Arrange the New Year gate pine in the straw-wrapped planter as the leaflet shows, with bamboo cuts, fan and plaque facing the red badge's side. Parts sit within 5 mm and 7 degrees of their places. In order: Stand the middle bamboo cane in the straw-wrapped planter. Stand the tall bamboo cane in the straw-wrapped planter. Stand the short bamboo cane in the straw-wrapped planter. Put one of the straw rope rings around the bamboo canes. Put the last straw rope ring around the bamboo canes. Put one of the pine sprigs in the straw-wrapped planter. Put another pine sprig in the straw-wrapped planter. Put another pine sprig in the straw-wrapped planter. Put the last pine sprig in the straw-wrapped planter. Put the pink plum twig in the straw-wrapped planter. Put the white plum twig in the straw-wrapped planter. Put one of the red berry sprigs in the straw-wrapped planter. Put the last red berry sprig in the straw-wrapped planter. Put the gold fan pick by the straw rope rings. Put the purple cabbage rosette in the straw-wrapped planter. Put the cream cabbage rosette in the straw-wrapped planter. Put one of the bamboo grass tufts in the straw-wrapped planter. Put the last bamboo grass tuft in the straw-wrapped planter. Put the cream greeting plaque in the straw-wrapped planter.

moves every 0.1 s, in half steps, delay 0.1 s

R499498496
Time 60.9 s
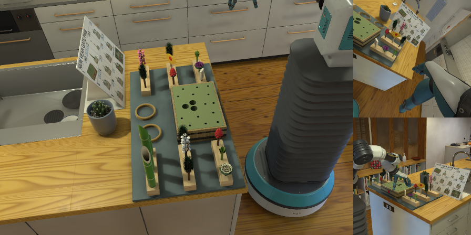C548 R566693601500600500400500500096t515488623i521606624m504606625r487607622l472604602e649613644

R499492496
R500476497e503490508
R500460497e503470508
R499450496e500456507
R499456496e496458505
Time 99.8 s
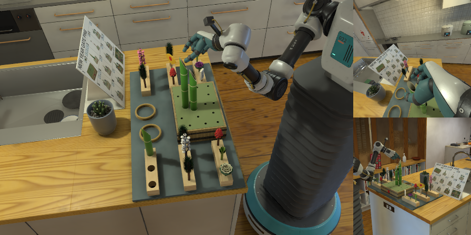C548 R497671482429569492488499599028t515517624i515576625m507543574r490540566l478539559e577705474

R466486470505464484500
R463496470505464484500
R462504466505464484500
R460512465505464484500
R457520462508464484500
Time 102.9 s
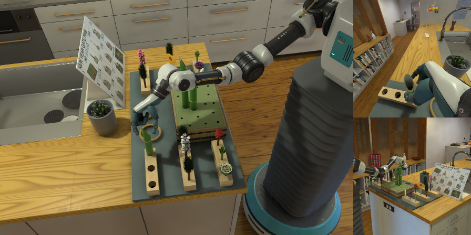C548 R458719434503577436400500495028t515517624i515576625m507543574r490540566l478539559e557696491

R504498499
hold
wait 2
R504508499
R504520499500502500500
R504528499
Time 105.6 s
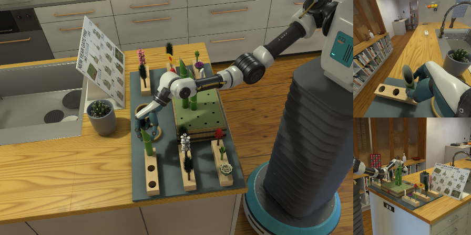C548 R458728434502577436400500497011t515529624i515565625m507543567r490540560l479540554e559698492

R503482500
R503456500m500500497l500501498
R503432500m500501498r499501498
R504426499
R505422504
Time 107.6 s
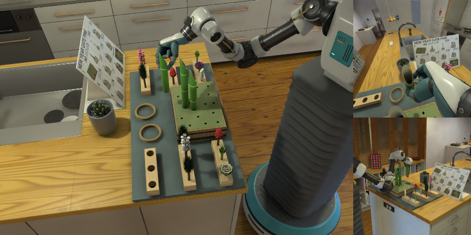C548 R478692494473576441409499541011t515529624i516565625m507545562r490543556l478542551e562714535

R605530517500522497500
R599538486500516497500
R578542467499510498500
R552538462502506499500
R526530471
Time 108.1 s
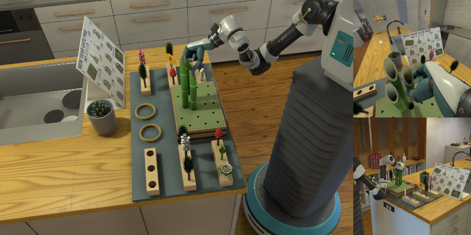C548 R500700495465576445416500554011t515529624i516565625m507545562r490543556l478542551e577727537

R511526484
R505516496
R503506500
hold
hold
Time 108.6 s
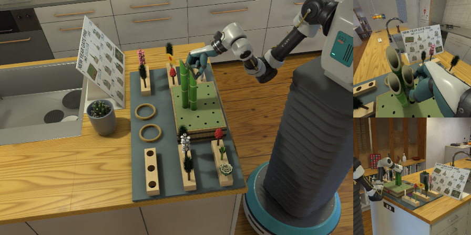C548 R502705493465577446416500555011t515529624i516565625m507545562r490543556l478542551e584732529

hold
hold
hold
R500496497
R499496496t504521493
hold
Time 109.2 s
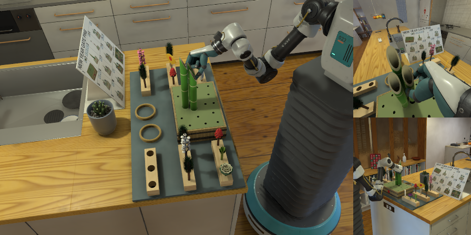C548 R502705493465577446416500554011t515529624i516565625m507545562r490543556l478542551e584732529

hold
hold
R504510499
R507524500
R507524500
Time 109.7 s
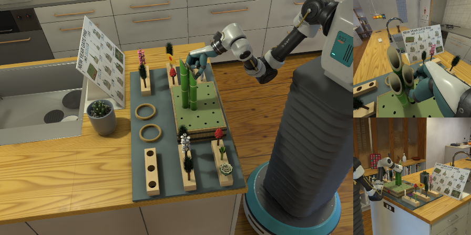C548 R502706492465577446416500554011t517529624i516565625m507545562r490543556l478542551e584732529

R504512499498500501500
R502506499
R502506499
hold
hold
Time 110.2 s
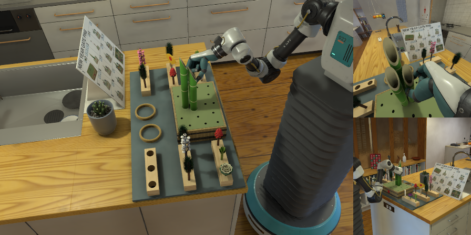C548 R502710493465576446416500554011t517529624i516565625m507545562r490543556l478542551e588734531

hold
R505504494501504502500
R507512492504508502500
R507528492504506502500
R505538496
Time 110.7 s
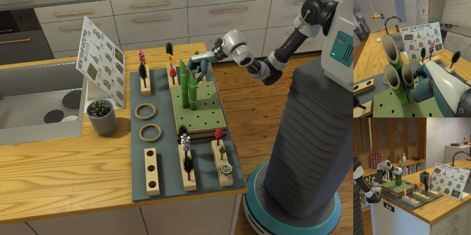C548 R503712492463577447418499557011t517529624i516565625m507545562r490543556l478542551e590736527

R504536499
R503524500t501516495i502483494
R502510499t500506499i500494499
Rt500499500i500501500
Rt500497500i500503500
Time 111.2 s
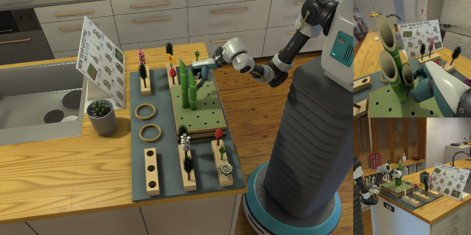C548 R503720492462577449418498557012t516528624i515565625m507545562r490543556l478542551e596738528

Rt500495500i501505500
Rt499493500i500508500m500499505r500500503l500498504
Ri500506500m500498507r500499504l500499503
Rt499497500m499499508r500498507l501498506
Rm499500506r500499504l501500503
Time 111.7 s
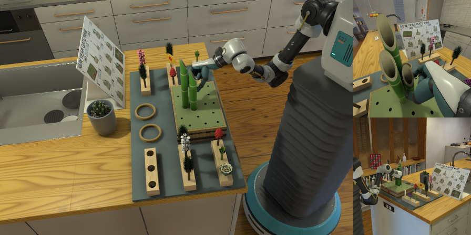C548 R503720492462577449418498557023t516521624i515573626m507544566r490542558l478540553e596738528

Rm500500505r500501504l500500503
Rm500500503r500500502l500500502
Rm500500502r500500502
hold
Rr500499501l500500501
Rr500499501
hold
R505484504t500488500i500512500r500500501l501500501
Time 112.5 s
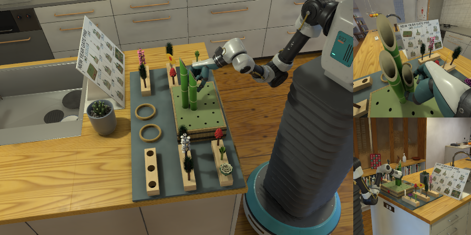C548 R503720492462577449418498557024t515520624i515574625m506544574r490541565l478540559e596738528

R512460513t500476500i500524500r500500501
R514442519t500470499i500529498
R508442521
R490442527502500499500t500488498i500510498
R466436538505500496500
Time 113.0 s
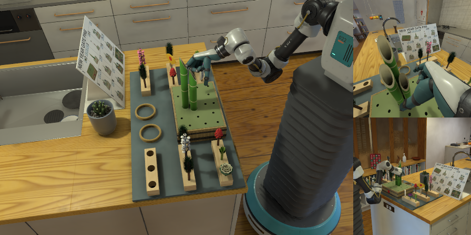C548 R505710496462577449418498557069t515490624i515604624m506544574r490540566l479540560e590735533

R442426543508500494500
R424428541511504492500
R411434528514510489500
R401442511518516487500
R402454488518520484500
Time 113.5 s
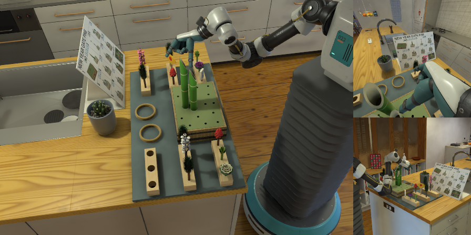C548 R487694507466583457421499561072t515488623i515606624m506544574r490541566l479540560e568720540

R410474469520522483500
R422492455520524483500
R434510444518524484500
R444526434515522487500
R453544423512520489500
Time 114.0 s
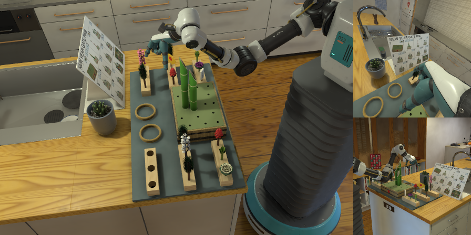C548 R466692498474593476433501575072t515487623i515606624m506544574r490541566l479540560e554702508

R462560414510516493500
R474576415506510498500
R482586419501506502500
R491594427496500505500
R497598435494496509500
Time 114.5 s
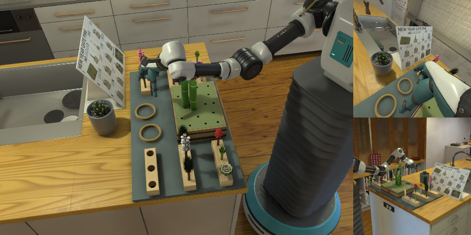C548 R457709479476596483441500581072t515487623i515606624m506544574r490541566l479540560e555692491

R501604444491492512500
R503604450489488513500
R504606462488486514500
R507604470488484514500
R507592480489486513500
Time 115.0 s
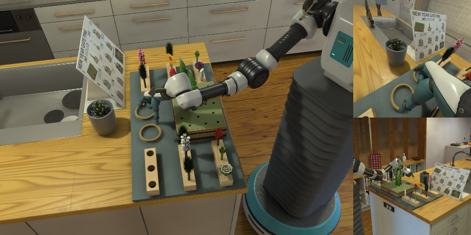C548 R456735467469591473435500576072t515487623i515606624m506544574r490541566l479540560e562702489

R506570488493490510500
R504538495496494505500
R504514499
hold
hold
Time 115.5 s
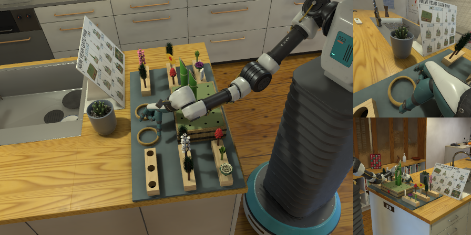C548 R457748465467588467430500571072t515487623i515606624m506544574r490541566l479540560e566709492

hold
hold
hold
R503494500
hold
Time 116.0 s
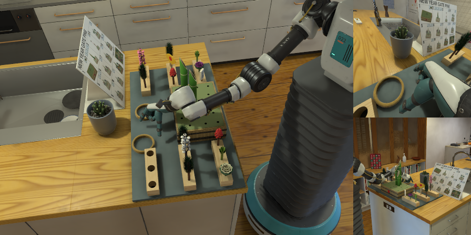C548 R457748465467588467430500571072t515487623i515606624m506544574r490541566l479540560e566710492

hold
R503496500
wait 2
R503456498505498496500
R502418496508496491500
R502388493510490490500
R504386495512486489500
